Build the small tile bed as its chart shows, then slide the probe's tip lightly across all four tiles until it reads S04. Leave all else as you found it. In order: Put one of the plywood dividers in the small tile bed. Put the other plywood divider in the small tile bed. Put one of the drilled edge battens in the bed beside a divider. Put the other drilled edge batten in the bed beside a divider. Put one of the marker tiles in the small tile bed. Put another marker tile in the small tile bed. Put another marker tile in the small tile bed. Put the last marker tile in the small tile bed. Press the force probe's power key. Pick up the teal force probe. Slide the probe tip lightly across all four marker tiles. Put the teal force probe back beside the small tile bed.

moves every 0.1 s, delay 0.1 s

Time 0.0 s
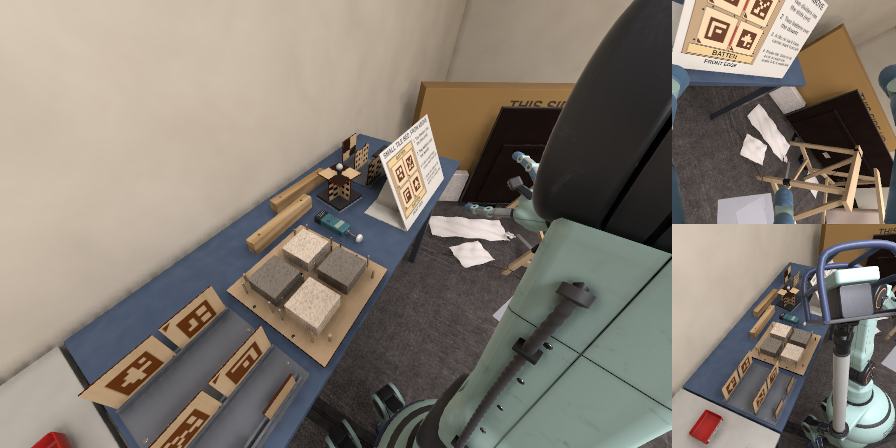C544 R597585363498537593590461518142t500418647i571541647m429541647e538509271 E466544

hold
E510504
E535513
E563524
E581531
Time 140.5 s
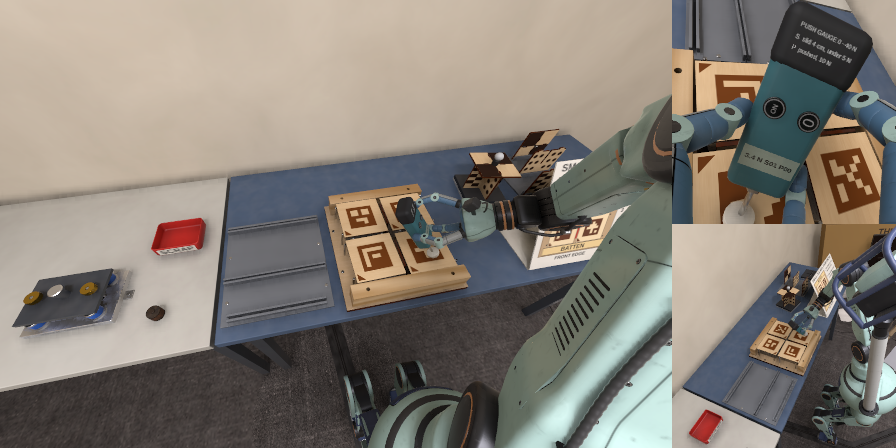C552 R549615335415548519528513595068t500467647i538524648m466533646e567516282 E488553

R494492487
R484494490
R473496491
R465498492
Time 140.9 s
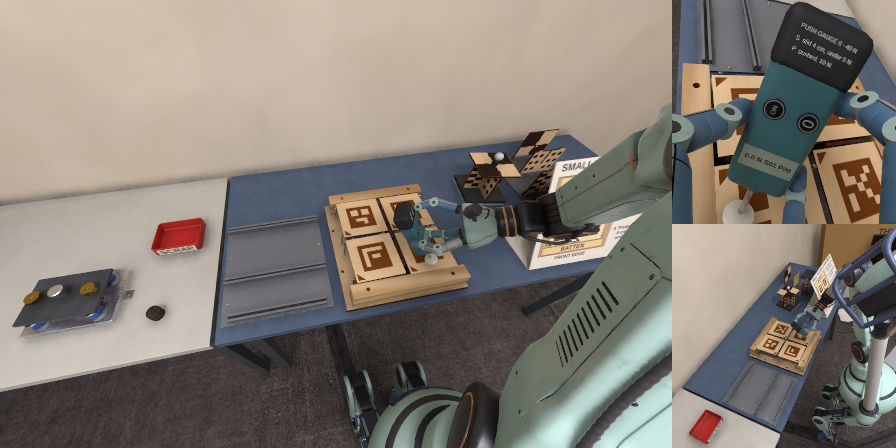C552 R545612329414548519528513595068t500467647i538524648m466533647e564514277 E488553

R461499492
R460499492
R462499492
R463499493
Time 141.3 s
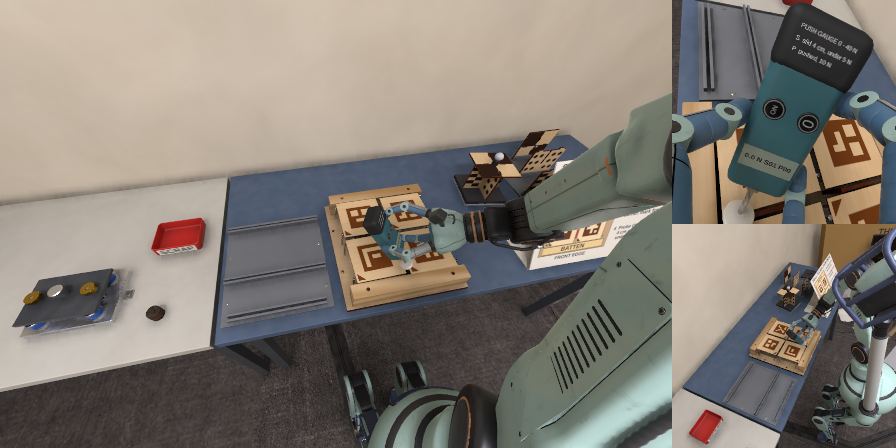C552 R528612326414548519528513595068t500467647i538524648m466533647e557511272 E488553

R471501497
R480504502
R489507507
R494507510
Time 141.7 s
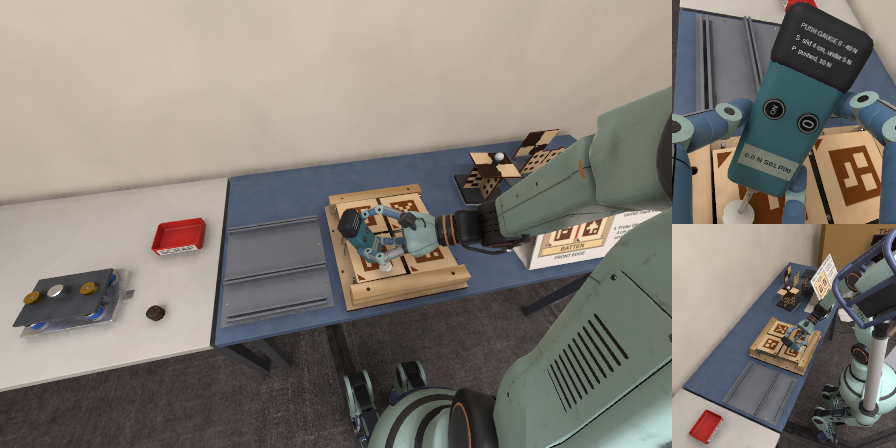C552 R517613325414548519528513595068t500467647i538524648m466533647e553510269 E488553

R497505513
R497502516
R497501518
R497500518
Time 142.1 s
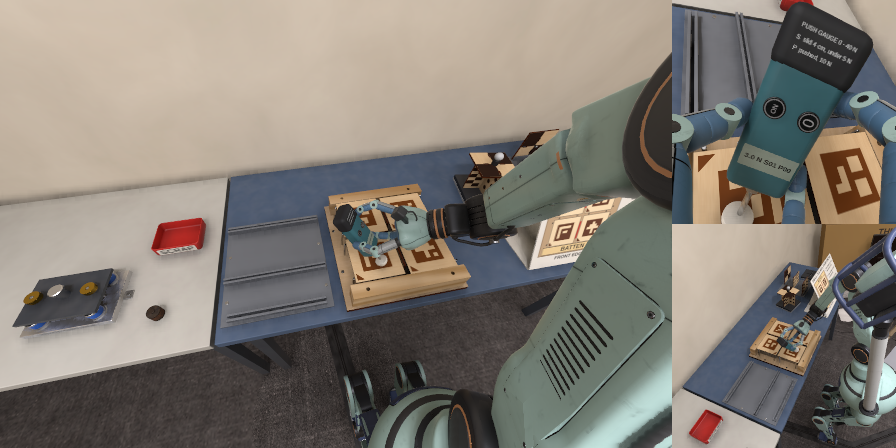C552 R515615331414548518528514595068t500467647i538524648m466533647e554511274 E488553

R496500518
R496500518
R497498518
R497495518
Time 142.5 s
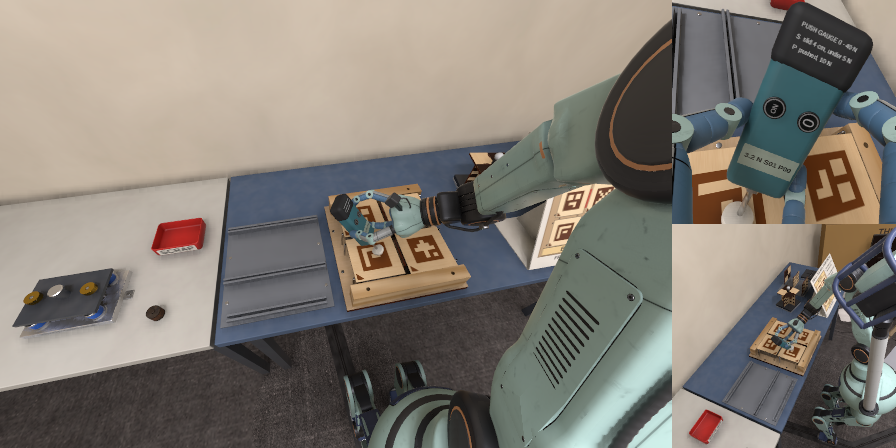C552 R514615339415549518528514595068t500467647i538524648m466533646e554513278 E488553

R496492520
R495490524
R494493530
R493498534
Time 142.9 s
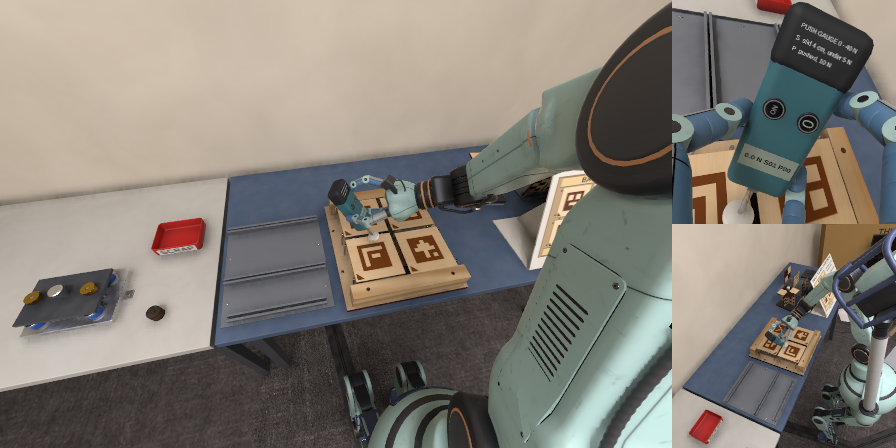C552 R512612349414548518528513595068t500467647i538524648m466533647e554515281 E488553

R494504528
R496507520
R498506515
R498505514
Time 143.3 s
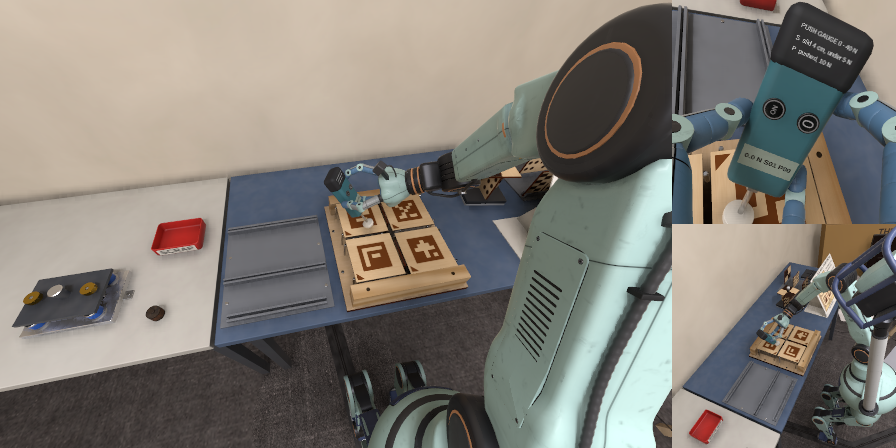C552 R509614360414548518528514595068t500467647i538524648m466533647e554519289 E488553

R497503515
R497501517
R497500517
R497500517
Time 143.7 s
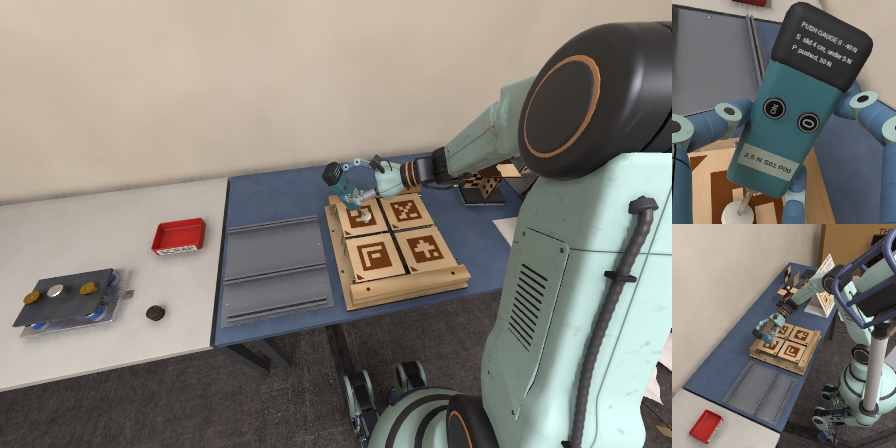C552 R508615367415549518528514595068t500467647i538524648m466533647e553522294 E488553

R496500518
R496499518
R496494517
R497488516
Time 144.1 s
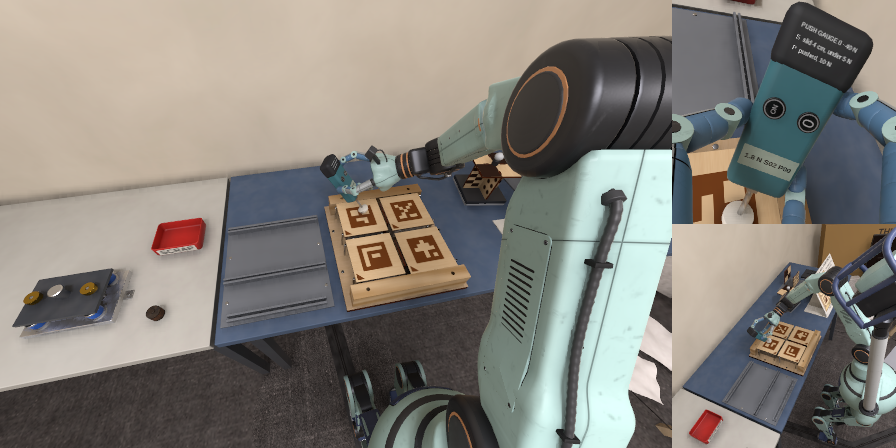C552 R506615374415549518528514595068t500467647i538524648m466533647e553525298 E488553

R498483511
R499482506
R500487502
hold
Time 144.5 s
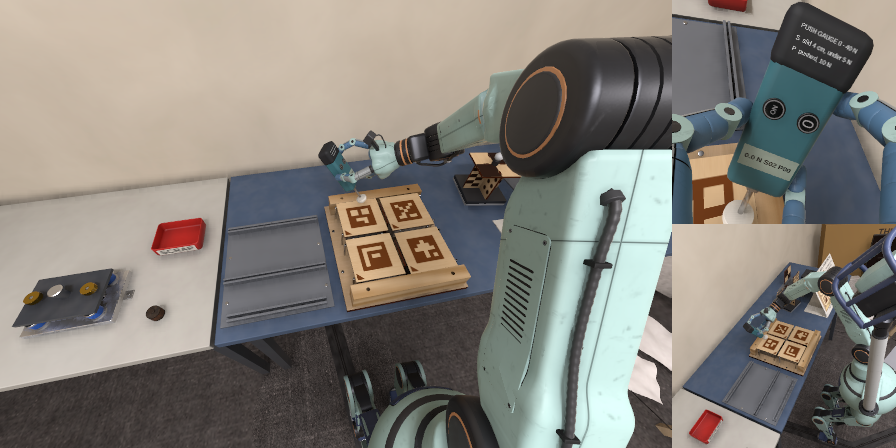C552 R505609379415549518528513595068t500467647i538524648m466533647e553525298 E488553

hold
hold
R502500491
R504501481
R506502470
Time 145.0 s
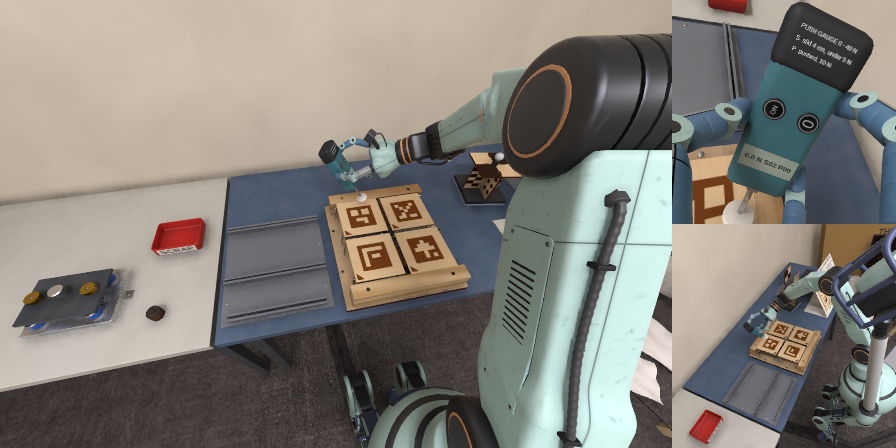C552 R506608377414548519528513595068t500467647i538524648m466533647e553524296 E488553

R507503463499500501500
R508504459
R508504459499501501500
R508503460
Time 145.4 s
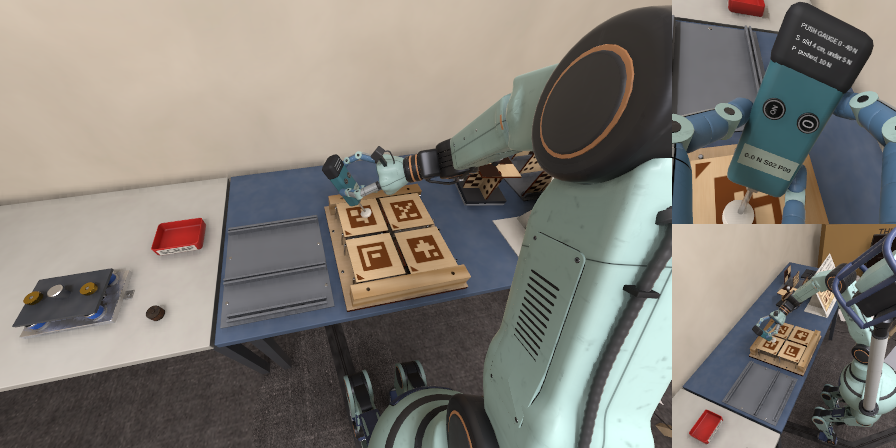C552 R509609363414547519529514595068t500467647i538524648m466533647e553519289 E488553

R507504461499500500500
R506507468
R504509477499499500500
R503509485
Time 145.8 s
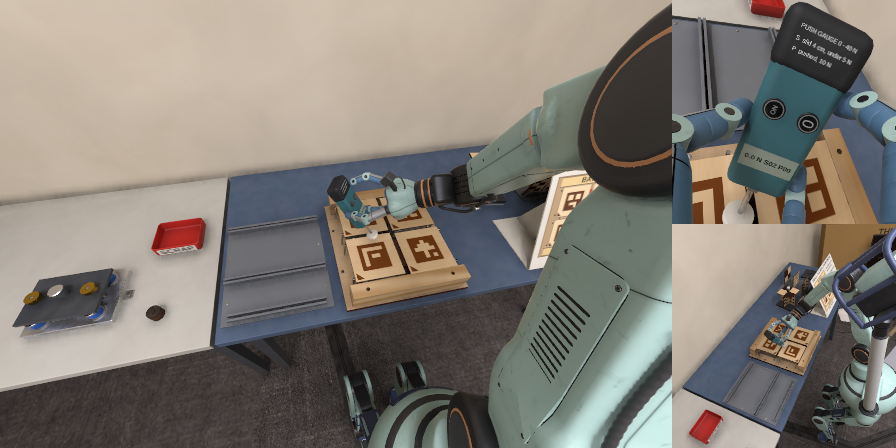C552 R512612347414547520530515594068t500467647i538524648m466533647e554514281 E488553

R502508490
R501505495
hold
R501500500
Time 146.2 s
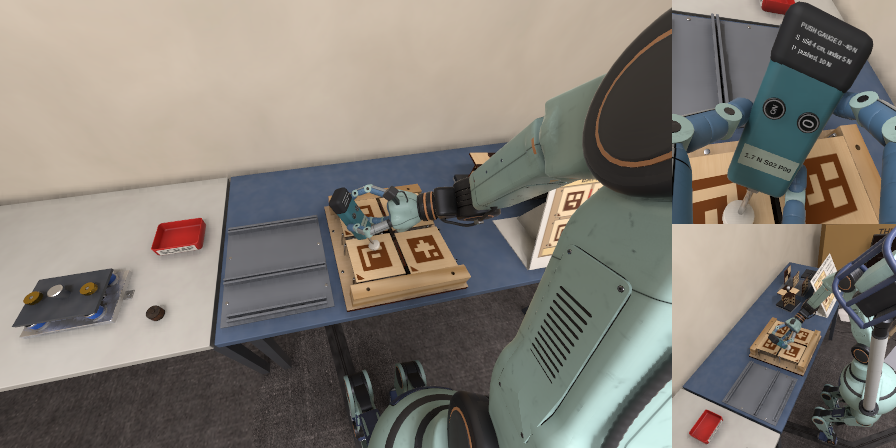C552 R512615342414547519529515594068t500467647i538524648m466533647e554514281 E488553

hold
R500500499
R501500494
R502500489
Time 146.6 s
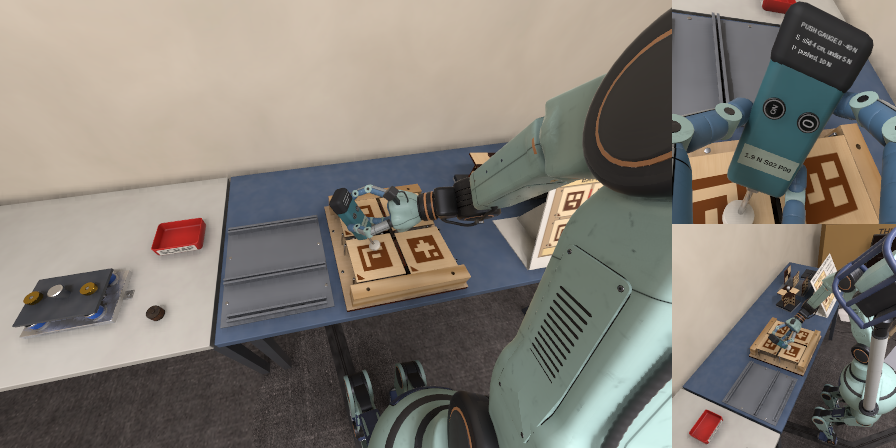C552 R513615342414547519529515594068t500467647i538524648m466533647e554514280 E488553

R503499486
R503500485
R503501485
R503500486
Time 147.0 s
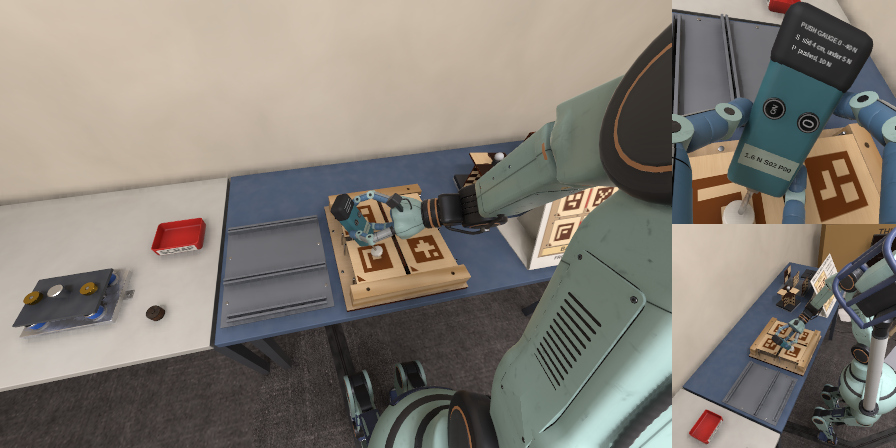C552 R514615336414547519529515594068t500467647i538524648m466533647e554513277 E488553

R503500486
R503500486
R504499486
R506497488
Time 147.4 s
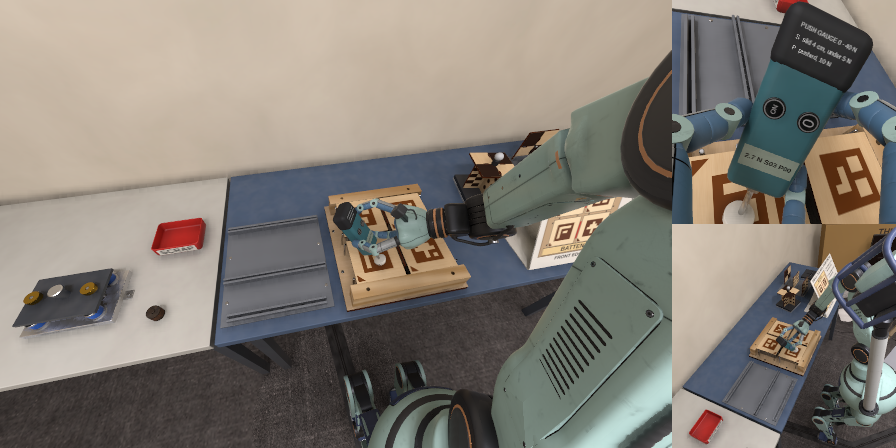C552 R515615330414548519529515594068t500467647i538524648m466533647e554511274 E488553

R511493490
R517489494
R525492499
R532496504
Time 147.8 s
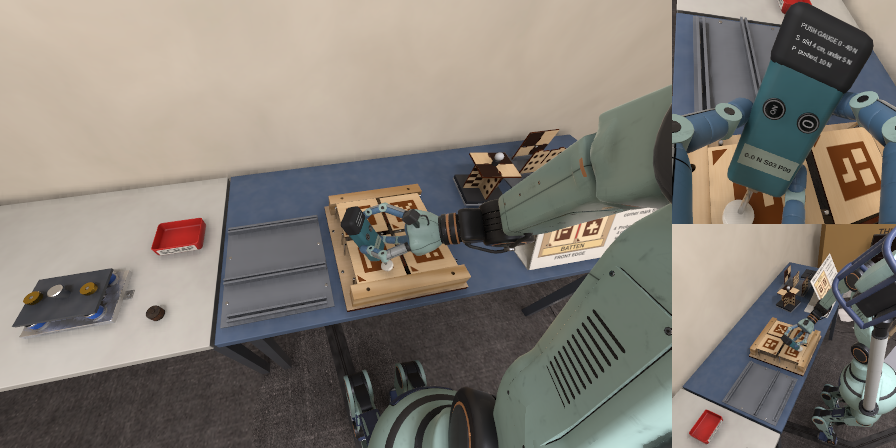C552 R520612326414547519530515594068t500467647i538524648m466533647e554510270 E488553

R538498507
R540499508
R539500508
R536501508
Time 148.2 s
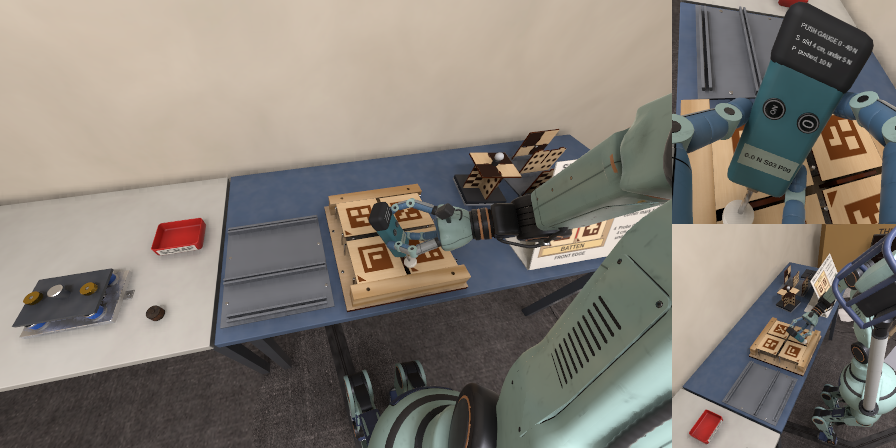C552 R535611328414547519529515594068t500467647i538524648m466533647e559511274 E488553

R527504509
R518508510
R511509509
R507507507
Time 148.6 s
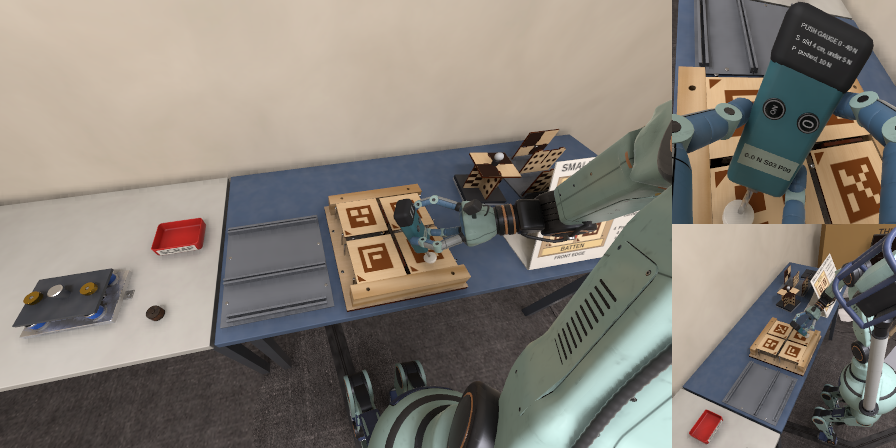C552 R547613332414547519529515594068t500467647i538524648m466533647e566515279 E488553

R504504504
hold
hold
hold
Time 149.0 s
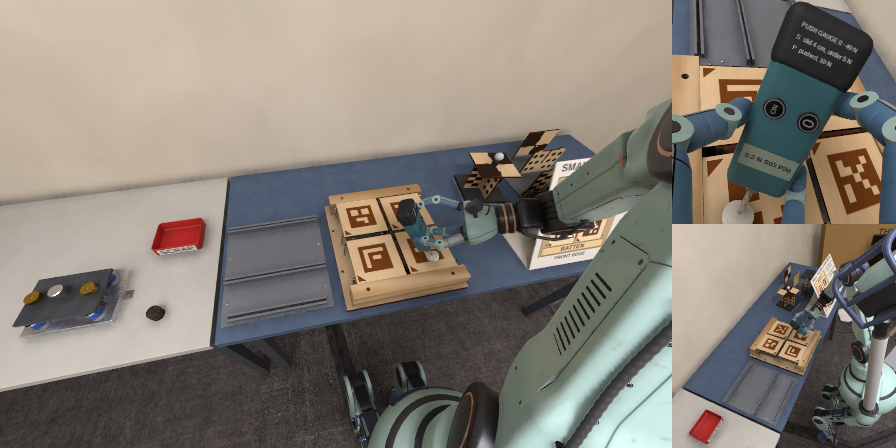C552 R549615334414547519529515594068t500467647i538524648m466533647e568516282 E488553

R499500504
R499499508
R498499511
R497500513
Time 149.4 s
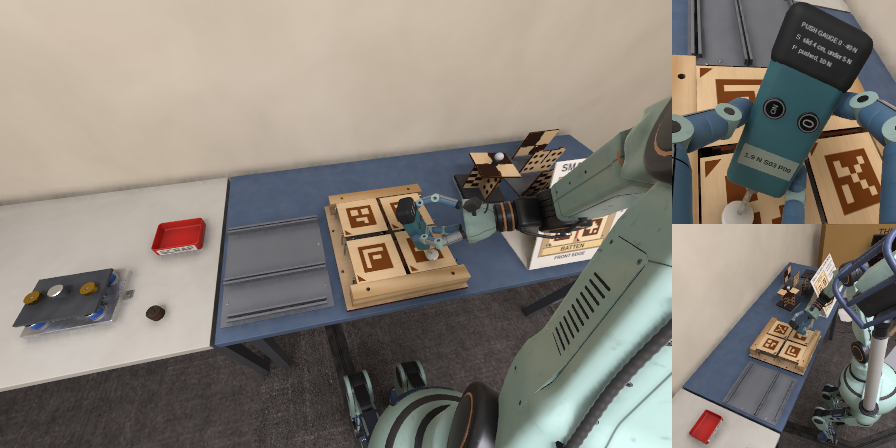C552 R549615335414547519529516594068t500467647i538524648m466533647e568516282 E488553

R497500515
R497500515
R497500515
R497500515
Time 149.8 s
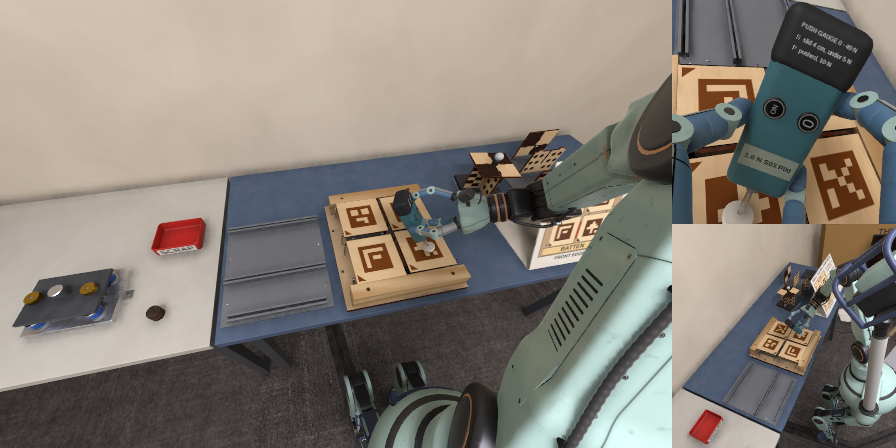C552 R548615341414547519529516594068t500467647i538524648m466533647e568518285 E488553

R497500515
R497498515
R497492515
R498486515
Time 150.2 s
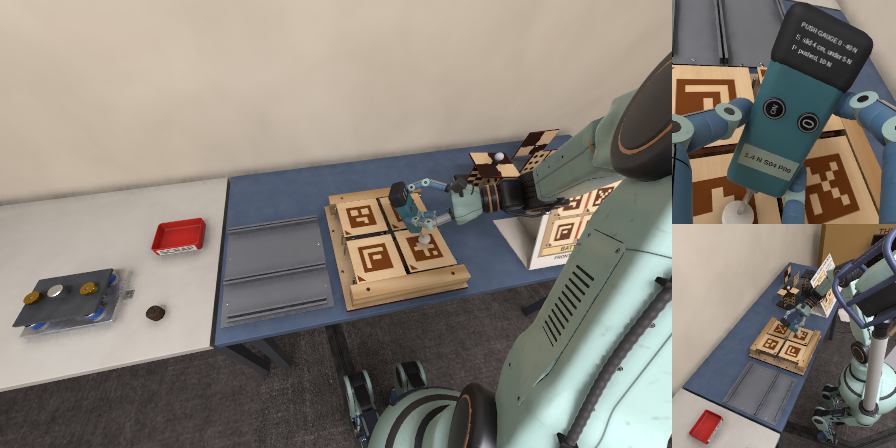C552 R546615348414548519529516594068t500467647i538524648m466533647e568520288 E488553

R500483512
R501484510
R501489505
hold
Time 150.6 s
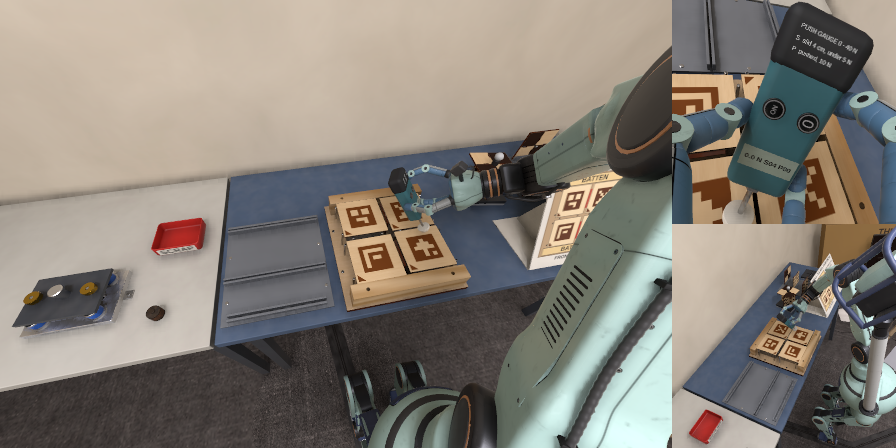C552 R546608354414547519529515594068t500467647i538524648m466533647e567519287 E488553

hold
hold
R504491502499501500500
R509483505497502499500
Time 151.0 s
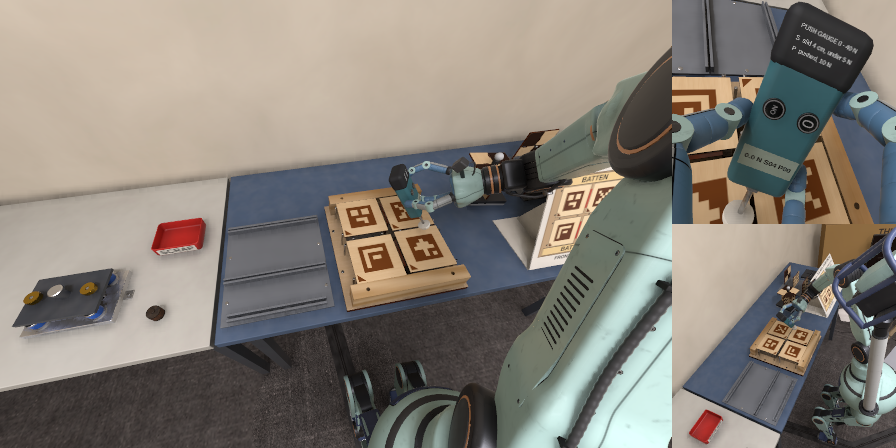C552 R546607354414547519529515594068t500467647i538524648m466533647e566519287 E488553

R513484506495503496500
R516490508492504495500
R518497510489507493500
R520504511487509492500
